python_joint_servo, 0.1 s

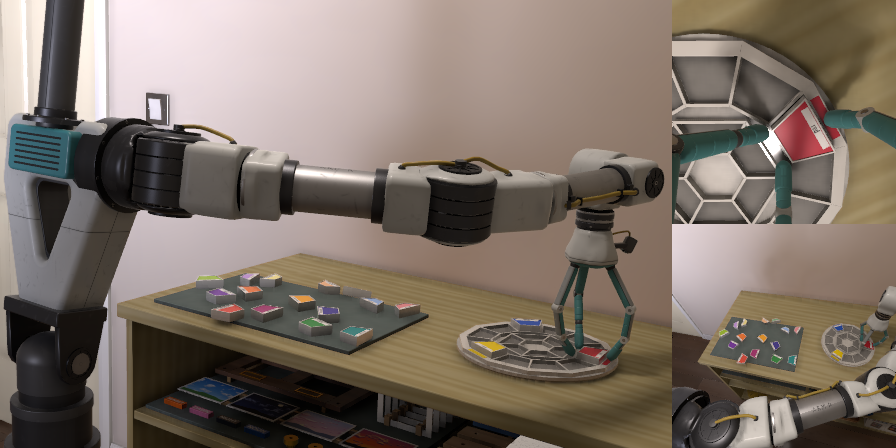R joints 90 66 -76 50 -97 93 -49, 591 -622 31, 0 0 -100, -85 -53 0, 48, tips 0 -22 199, 41 23 200, -19 11 200. Torso joints 258. Base. Camera -776 -1072 494, 80 56 -19, 58 -81 4
arm.servo_j([1.565, 1.159, -1.329, 0.871, -1.701, 1.629, -0.856])
arm.gripper.move(0.048)
arm.move_thumb(0.000, -0.022, 0.199)
arm.move_index(0.041, 0.023, 0.200)
arm.move_middle(-0.019, 0.011, 0.200)
torso.move(0.258)
base.move(0.000, 0.000, 0.000)

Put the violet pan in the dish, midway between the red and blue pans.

arm.servo_j([1.593, 1.167, -1.323, 0.898, -1.705, 1.666, -0.851])
